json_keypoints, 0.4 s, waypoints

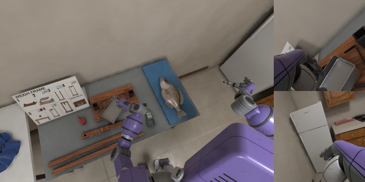R 423 -445 1231, 78 -7 -62, -6 -100 3, 96, tips 15 -12 123, 21 106 124, 4 106 125, -13 107 122. L 517 192 854, -4 39 -92, -86 -49 -17, 24, tips 15 -27 124, 24 -66 125, 6 -67 125, -10 -40 66. Base. Camera 164 180 1946, 39 -11 -92, -21 -98 3
{"right": {"points": [329.0, -436.7, 1305.2, 426.8, -387.2, 1229.4, 419.4, -502.9, 1233.1], "thumb": [14.9, -12.0, 123.1], "index": [21.1, 105.6, 124.2], "middle": [3.9, 106.3, 125.3], "ring": [-12.5, 106.7, 121.6]}, "left": {"points": [522.0, 145.2, 964.3, 497.7, 181.0, 850.3, 535.7, 202.7, 857.6], "thumb": [15.5, -27.2, 124.4], "index": [23.9, -66.4, 125.2], "middle": [6.2, -66.6, 125.3], "ring": [-10.1, -40.5, 66.0]}, "base": [0.0, 0.0, 0.000]}

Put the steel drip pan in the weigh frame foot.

{"right": {"points": [329.0, -436.7, 1306.5, 426.7, -387.4, 1230.5, 419.2, -503.1, 1234.3]}, "left": {"points": [533.4, 132.3, 945.8, 497.9, 172.1, 836.0, 530.9, 201.1, 844.9], "thumb": [16.1, -26.4, 124.4], "index": [23.6, -66.6, 125.8], "middle": [6.2, -67.3, 125.2], "ring": [-10.1, -40.7, 65.9]}, "base": [0.3, 0.3, -0.001]}
